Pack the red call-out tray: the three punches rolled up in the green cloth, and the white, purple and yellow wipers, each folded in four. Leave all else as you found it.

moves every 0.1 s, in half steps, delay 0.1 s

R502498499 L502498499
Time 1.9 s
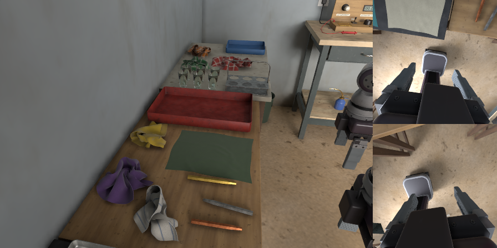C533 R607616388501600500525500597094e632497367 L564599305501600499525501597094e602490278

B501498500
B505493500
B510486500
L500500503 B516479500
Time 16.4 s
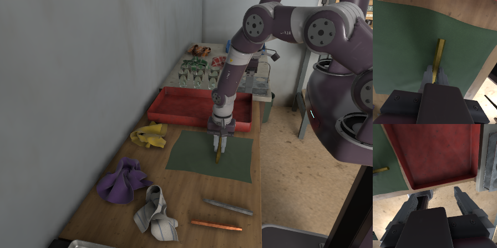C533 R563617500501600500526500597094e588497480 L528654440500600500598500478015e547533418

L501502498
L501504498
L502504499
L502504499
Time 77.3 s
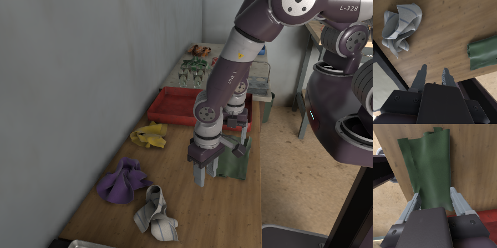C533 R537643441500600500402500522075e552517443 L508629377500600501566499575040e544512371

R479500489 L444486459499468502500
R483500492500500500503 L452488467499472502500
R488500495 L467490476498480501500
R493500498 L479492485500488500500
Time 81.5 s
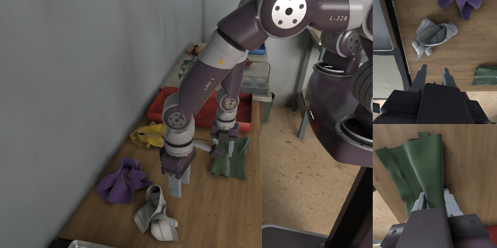C533 R531656438500600500403500523045e547530441 L493626367500600500542500591040e538515365

hold
hold
hold
R502500501500500500490
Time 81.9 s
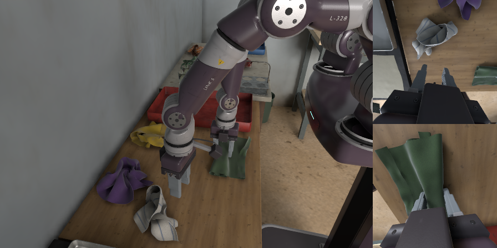C533 R531656438500600500403500523045e547530441 L493626367500600500542500591040e538515365

hold
hold
R502500501500500500500
R502500501500500500495
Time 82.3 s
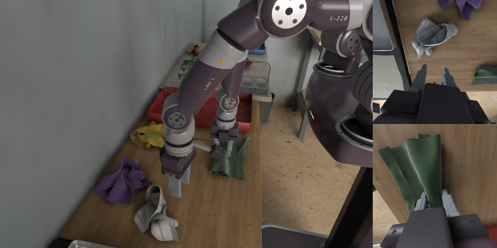C533 R531655438500600500403500523035e547530441 L493626367500600500542500591040e538515365

hold
hold
R502498499500500500490
R502498499500500500490
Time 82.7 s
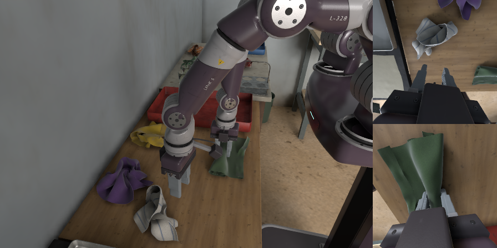C533 R531656438500600500403500523031e547530441 L493626367500600500542500591040e538515365

R501498502500500500490
R502498501500500500490
R502498499500500500490
hold
hold
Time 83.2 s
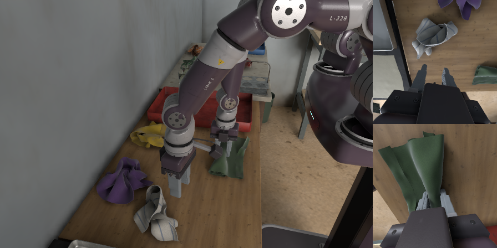C533 R531656438501600500403500523029e547530441 L493626367500600500542500591040e538515365

R502494501
R502490501
R502486499
R502480499501500502500 L502496499
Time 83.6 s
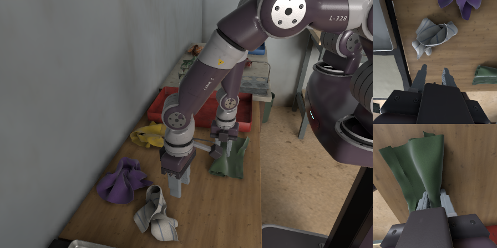C533 R531655438501600500403501523029e547530441 L493626367500600500542500591040e538515365

R502478499
R502476501
R501478502 L502498501
R502484501
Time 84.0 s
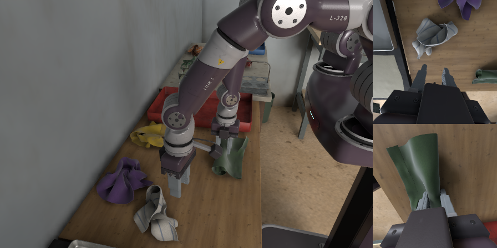C533 R531652438500600500403500523029e548526441 L493626367500600500542500591040e538515365

R502490499
hold
hold
R502496501
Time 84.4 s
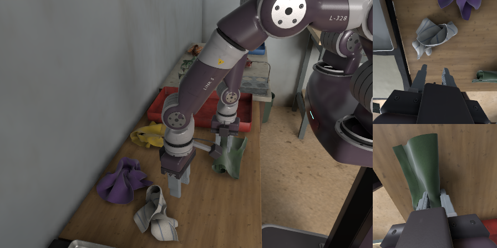C533 R531650438500600500403500523029e548525441 L493626367500600500542500591040e538515365

hold
hold
hold
hold
R502496501
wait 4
R502488501
R502478501
R503466503500502500500
R503456503500504500500
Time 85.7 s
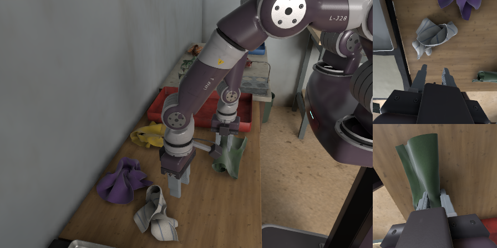C533 R531648438500600500403500523029e549524441 L493626367500600500542500591040e538515365

R501446504
R502440506500504500500
R502438506
R503438510500506500500
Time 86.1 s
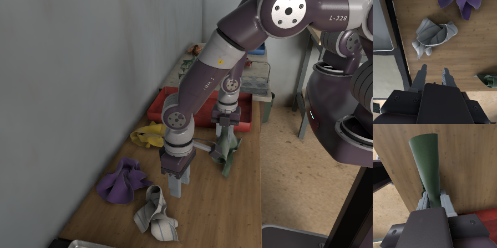C533 R531638439500600500403500526029e553515443 L493626367500600500542500591040e538515365

R505444517500508500500
R505454526500512500500
R506466540500518500500
R505472550501524502500
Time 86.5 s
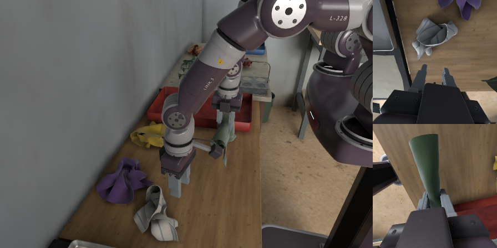C533 R531627442500600499405500532029e558505446 L493626367500600500542500591040e538515365

R507478558500526500500
R508484562502526499500
R509484564502528499500
R510484563502528499500
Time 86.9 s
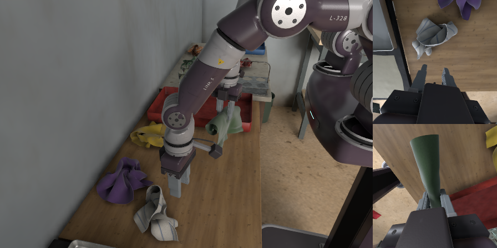C533 R532623454499600499413500549029e561502454 L493626367500600500542500591040e538515365

R510484561502528499500
R508484562502528499500
R508482562500526500500
R509482564500526500500
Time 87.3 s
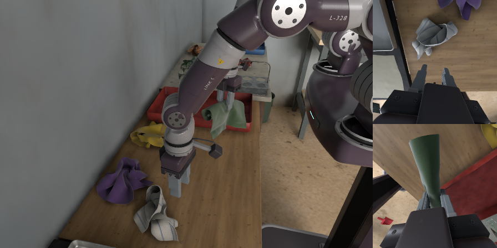C533 R534621467499600500425500566029e563500463 L493626367500600500542500591040e538515365

R509486564502528499500
R507488564502528499500
R507490566502528499500
R509494566499528498500
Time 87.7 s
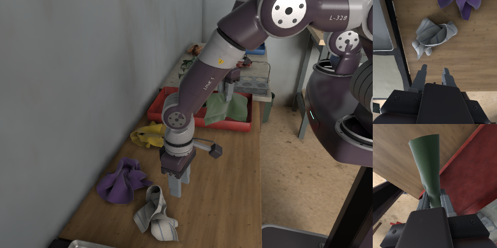C533 R535619479499600499438500578029e566499472 L493626367500600500542500591040e538515365

R510498568499528498500
R508502568502528499500
R508502570502528501500
R508502568502528499500
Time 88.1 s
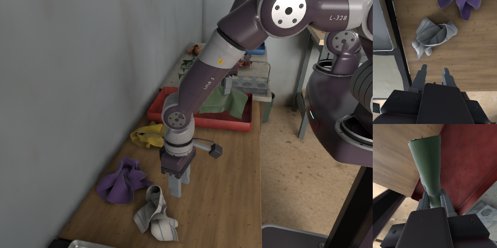C533 R536618494500600499456501590029e568501481 L493626367500600500542500591040e538515365

R508500568502528499500
R507500566502526499500
R508502568500526500500
R510502568500528500500
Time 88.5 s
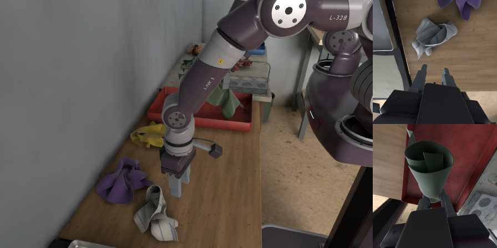C533 R537620511499600500478500598029e569504489 L493626367500600500542500591040e538515365

R509502566500528500500
R509502566502528499500
R510502568502528499500
R507500566500526500500
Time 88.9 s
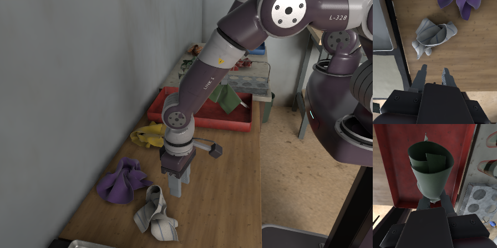C533 R539622526499600500499500600029e571509498 L493626367500600500542500591040e538515365

R507500558500524500500
R506500548502520499500
R505498534502514499500
R504496522500510500500
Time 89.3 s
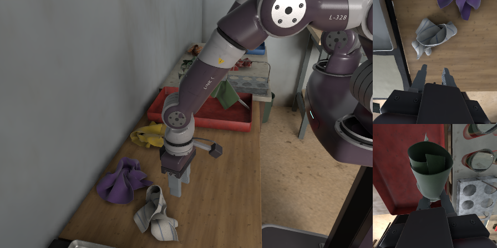C533 R540623539500600500517500599029e573514505 L493626367500600500542500591040e538515365

R503496510
hold
hold
hold
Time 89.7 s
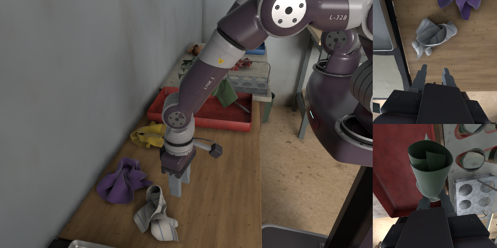C533 R540623542500600499521501598029e573516506 L493626367500600500542500591040e538515365

hold
hold
R500494494
hold
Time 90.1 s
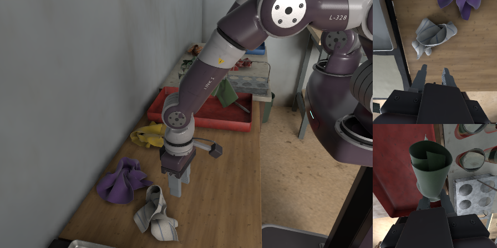C533 R540623542500600500521500598029e573516506 L493626367500600500542500591040e538515365

R501494496
hold
hold
hold
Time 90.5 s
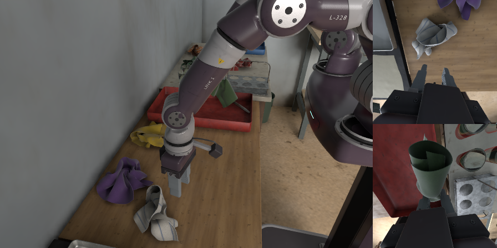C533 R540623542500600500521500598029e573515506 L493626367500600500542500591040e538515365

hold
hold
hold
R503488497
R503480495498500499500
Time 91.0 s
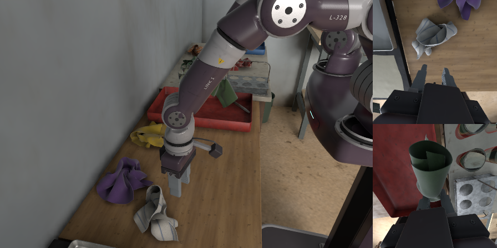C533 R540623542500600500521501598029e573515506 L493626367500600500542500591040e538515365

R506468492497500497500
R508458490495500495500
R507450488494498493500
R508448483494498493500
